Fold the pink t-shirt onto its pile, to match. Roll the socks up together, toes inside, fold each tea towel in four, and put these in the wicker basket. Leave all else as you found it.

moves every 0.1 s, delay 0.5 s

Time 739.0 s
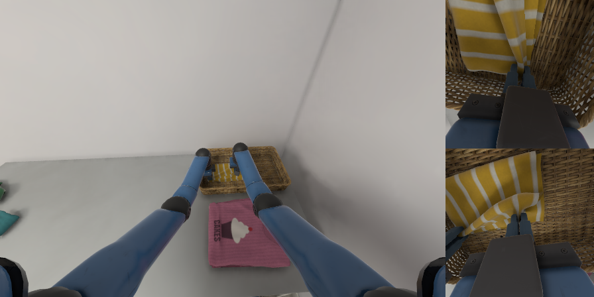C542 R521687403499598519600500504007e538623314 L480695396511599510504510401013e458627312 E500542

hold
hold
R500501500
R500503500
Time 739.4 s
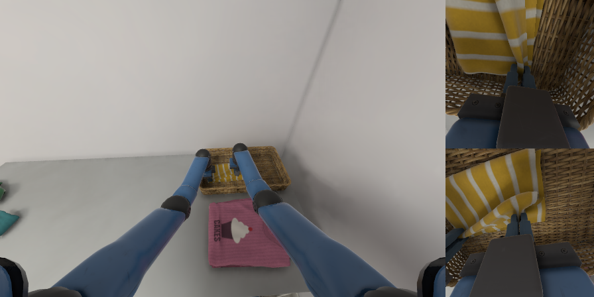C542 R521688403499598517600501504007e537622315 L480696395511599509504508400013e458626312 E500542

R500505499500499500500
R500507498499498500500
R500509497
R500510498500499500500
R500510497500498499500
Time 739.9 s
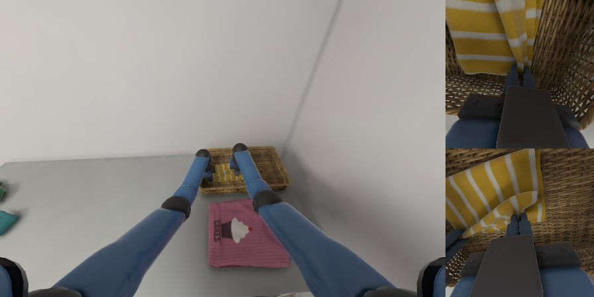C542 R521689403499598517600501504007e537622315 L480696395511599509504508400013e458626312 E500542

R500508498
R500506498499499500500
R500504499
R500503499
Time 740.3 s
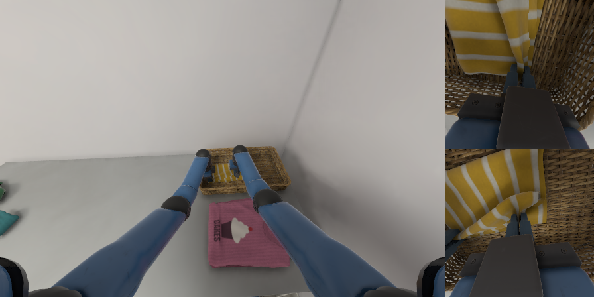C542 R521693402498599517600500507007e537621315 L480696395511599509504508400013e458626312 E500542

hold
hold
hold
R500503499500500500540
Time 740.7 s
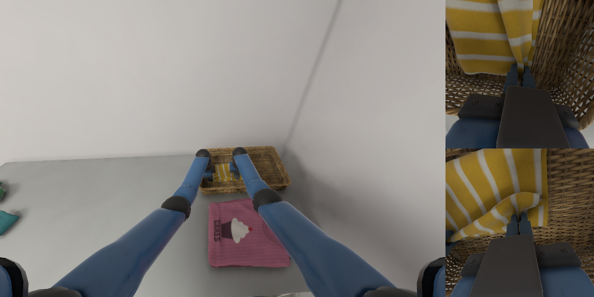C542 R521695402499599516600500508007e537621316 L480696395511599509504508400013e458626312 E500542

R500504499500500500540
R501504499500500500540
R502503500500500500540
R506503500499500500540
R510500501500500500531
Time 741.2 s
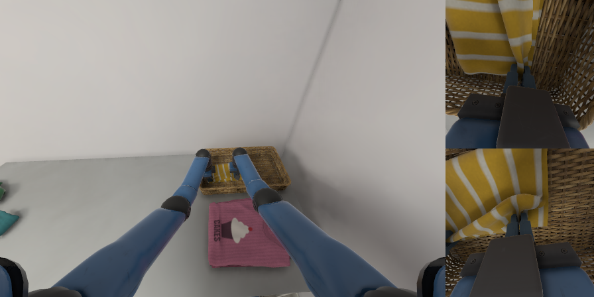C542 R521696402498599516600500508007e537621316 L480696395511599509504508400013e458626312 E500542

R512500501
R511501500
R508500500
R505499500
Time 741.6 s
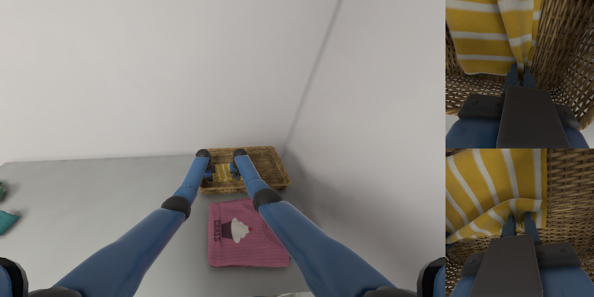C542 R522697402498599515600500508035e538620316 L480696395511599509504508400013e458626312 E500542

R502496501
R501492501
R499487500
R498485499
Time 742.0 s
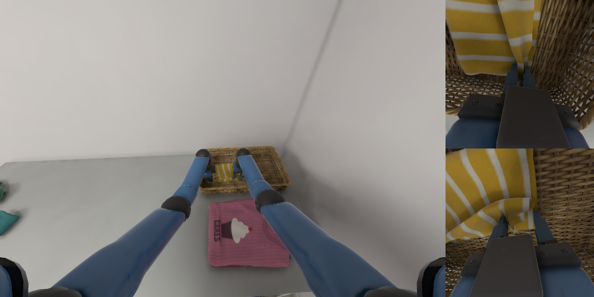C542 R526697402498599516600501508052e540622315 L480696395511599509503508400013e458626312 E500542

R497486500
R498488500
R499492500
hold
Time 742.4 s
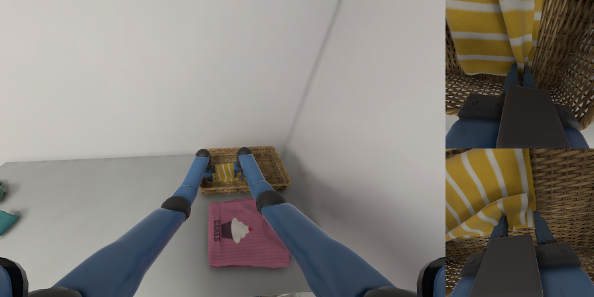C542 R526694402498599516600500508052e540623314 L480696395511599509503508400013e458626312 E500542

hold
R502495500 L501495500501500501500
R504490500501500500500 L502489501503500501500
R507484500503500500500 L503481501505500501500
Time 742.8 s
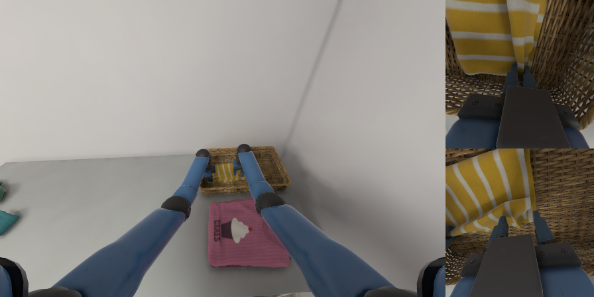C542 R526689402498599516600500508052e540624314 L480696395511599509503508400013e458626312 E500542

R509479499504500500500 L503475501506500502500
R511474498505500500500 L504468501507499503500
R513472497506500500500 L505464501508499503500
R513473496506500500500 L504462502508500503500
